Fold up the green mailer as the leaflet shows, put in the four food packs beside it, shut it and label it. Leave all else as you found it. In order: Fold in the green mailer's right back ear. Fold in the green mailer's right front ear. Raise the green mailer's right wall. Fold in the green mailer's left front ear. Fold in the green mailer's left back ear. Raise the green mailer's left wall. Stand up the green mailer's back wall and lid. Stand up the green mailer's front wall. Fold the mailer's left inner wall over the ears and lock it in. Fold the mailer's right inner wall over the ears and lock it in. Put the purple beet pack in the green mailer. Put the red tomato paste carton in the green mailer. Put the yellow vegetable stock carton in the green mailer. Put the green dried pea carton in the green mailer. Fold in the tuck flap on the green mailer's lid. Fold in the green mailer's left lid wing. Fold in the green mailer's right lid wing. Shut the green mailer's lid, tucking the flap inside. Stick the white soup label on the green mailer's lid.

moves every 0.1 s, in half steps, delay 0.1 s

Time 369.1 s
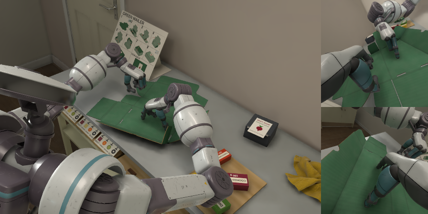C539 R500762540500600501417499556084t520486652i520627653m509554591e553733424 L477752585521596484409525533002t524471633i530448580m507450580e379730521

L435498430498500506500e408540478
L431500432496502505500
L426504439490504503500
L424508445486504502500
L423508446485502503500
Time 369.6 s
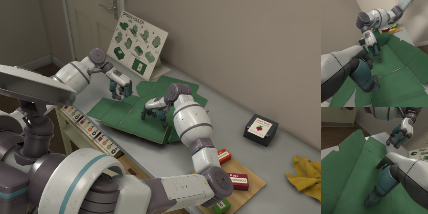C539 R500762540500600501417499556084t520486652i520627653m509554591e553733424 L459749565517597483408522533002t524471633i530448580m507450580e355741514

L421508445485502503500
L421508445485504503500
L427510450486504502500
L457508471489504501500
L487508494
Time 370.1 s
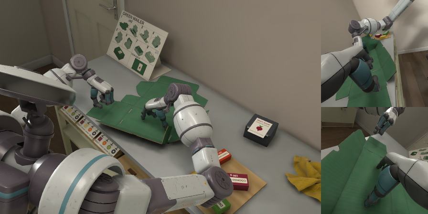C539 R500762540500600501417499556084t520486652i520627653m509554591e553733424 L438750548515595473409524533002t524471633i530448580m507450580e335746504

L503506505
hold
R504554501
hold
L504508508
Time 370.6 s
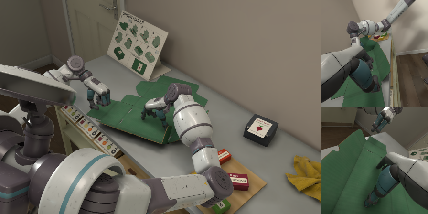C539 R500762540500600501417499556084t520486652i520627653m509554591e553733424 L436750547514594470409524533002t524471633i530448580m507450580e333747504

L506510512
L506510512
hold
hold
L488520467493500502500
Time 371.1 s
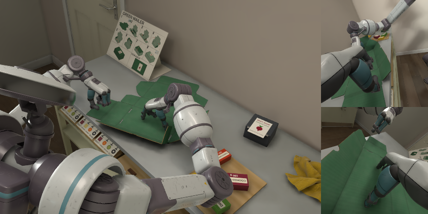C539 R500762540500600501417499556084t520486652i520627653m509554591e552733424 L436750547514594470409524533002t524471633i530448580m507450580e334746504

L475532432486502504500
L479536430485502503500
R503554500 L493532451486502502500
L502524476490502503500
L504512495
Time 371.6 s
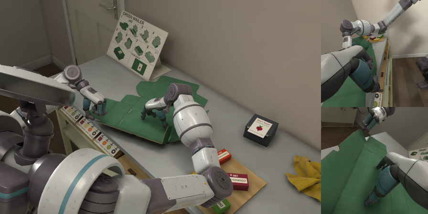C539 R500762540500600501417499556084t520486652i520627653m509554591e552734424 L432756533512592462409526532002t524471633i530448580m507450580e327751496

hold
hold
L512524502500500500500
L524538496
L541520500
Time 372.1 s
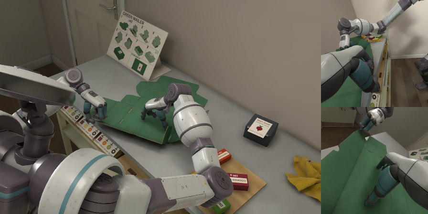C539 R500762540500600501417499556084t520486652i520627653m509554591e553733424 L433760531512591460409526532002t524471633i530448580m507450580e327752495

L554488510
L554464528
L552454541
L558452539
L571460521
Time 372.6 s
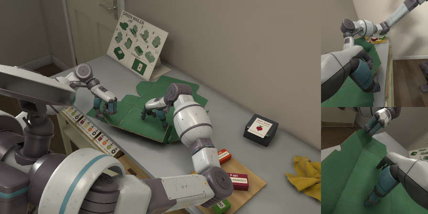C539 R500762540500600501417499556084t520486652i520627653m509554591e553733424 L446752536512591460409526532002t524471633i530448580m507450580e338751501

L578472498
L579486481
L574506465t500499500
L566522453e526518490
L550538447
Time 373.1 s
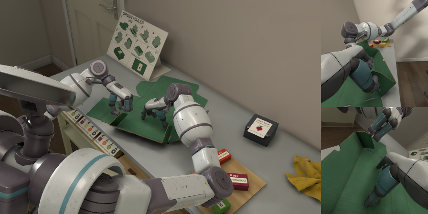C539 R500762540500600501417499556084t520486652i520627653m509554591e553733424 L465747530511591460409525532002t524472633i530448580m507450580e354750507

L534546451
L520546459
L511542470
L506526487
hold
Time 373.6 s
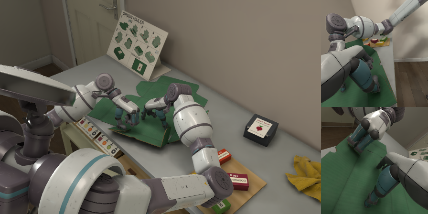C539 R500762540500600501417499556084t520486652i520627653m509554591e553734424 L472757518511591460409525532002t524471633i530448580m507450580e355757501

hold
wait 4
L504504508500500500500
L501490521
L498474537
L490466551
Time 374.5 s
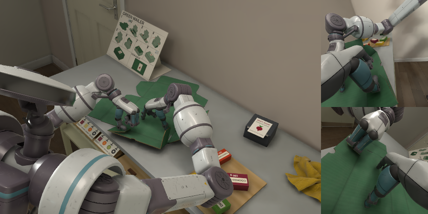C539 R500762540500600501417499556084t520486652i520627653m509554591e553734424 L471756519512591461409526532002t524471633i530448580m507450580e355757501

L482470555
L474478548
L472488542
L475494534
L478500528
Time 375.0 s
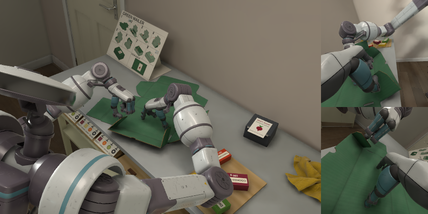C539 R500762540500600501417499556084t520486652i520627653m509554591e553734424 L465747530512591461409526532002t524471633i530448580m507450580e354751506

L477504525
L476506524
L475510521
L477512523500500500500
L485510542508498499500
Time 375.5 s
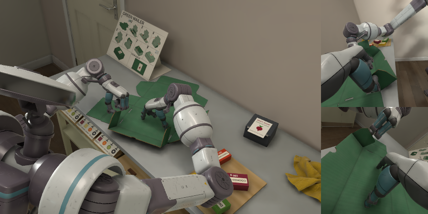C539 R500762540500600501417499556084t520486652i520627653m509554591e553734424 L458747535512591461409526532002t524471633i530448580m507450580e349749507

L496506566517496498500
L503506587524494499500
L508510599528494500500
L512512607523494503500
L516518608515496510500
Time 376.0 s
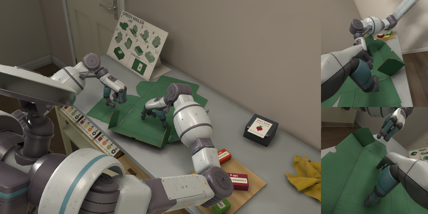C539 R500762540500600501417499556084t520486652i520627653m509554591e553734424 L455748553514596477408522533002t524471633i530448580m507450580e349744511

L522526607510498516500
L526530608505500519500
L529530608502500520500
L528532606504500521500
L525544594504500521500
